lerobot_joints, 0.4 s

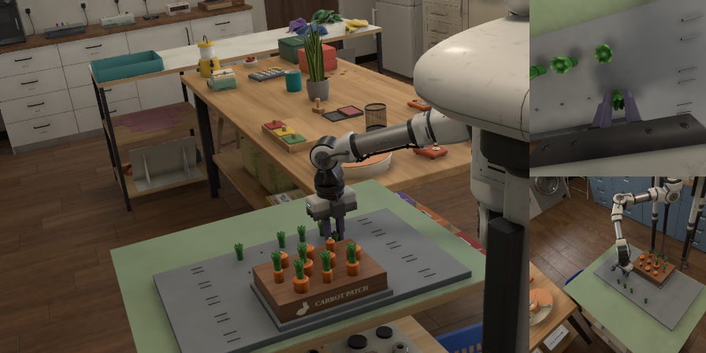R joints 48 95 -106 88 -84 75 49, 799 -54 42, 0 -1 -100, -17 -98 1, 20. Torso joints 674. Base. Camera -287 671 784, 82 -42 -39, -50 -86 -12
{"j1.pos": 47.8, "j2.pos": 95.5, "j3.pos": -105.9, "j4.pos": 88.3, "j5.pos": -84.1, "j6.pos": 74.6, "j7.pos": 49.0, "grip.pos": 18, "t1.pos": 673.6, "forward.pos": 0.0, "left.pos": 0.0, "turn_left.pos": 0.0}

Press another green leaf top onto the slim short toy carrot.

{"j1.pos": 50.2, "j2.pos": 101.9, "j3.pos": -100.5, "j4.pos": 95.3, "j5.pos": -79.2, "j6.pos": 78.8, "j7.pos": 53.0, "grip.pos": 13, "t1.pos": 673.6, "forward.pos": 0.0, "left.pos": 0.2, "turn_left.pos": 0.0}
